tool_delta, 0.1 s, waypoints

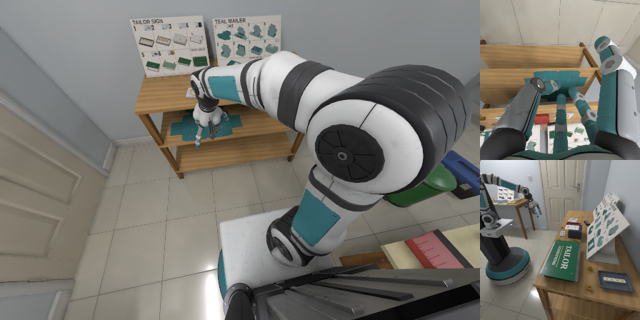R -134 479 501, -17 94 29, -73 -32 60, 26, tips 0 -12 147, 86 -28 146, 14 21 155, -12 22 156, -85 -28 147. Base. Head -11 55. Camera 1364, 0 82 57, 100 0 0

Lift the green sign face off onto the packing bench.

R443484501490496542499t500500500i500500500m500500500r500500499l500500500 B500500500 E502500
